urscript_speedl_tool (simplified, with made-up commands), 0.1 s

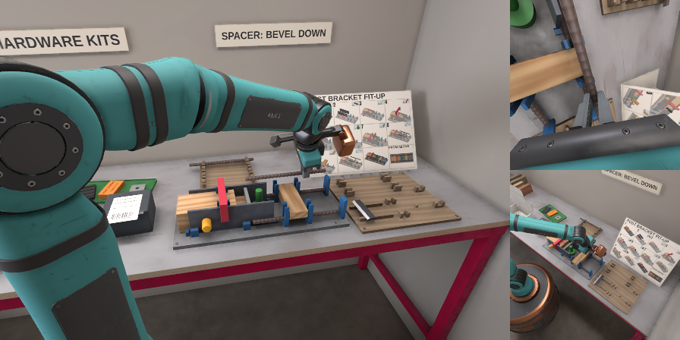R 142 415 729, 8 92 38, -16 -37 92, 12. Camera 510, -1 49 87, 100 2 0

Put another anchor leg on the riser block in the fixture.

speedl(in_tool([0.008, -0.020, 0.055, 0.00, 0.00, 0.00]), a=5)
rq_move(255)
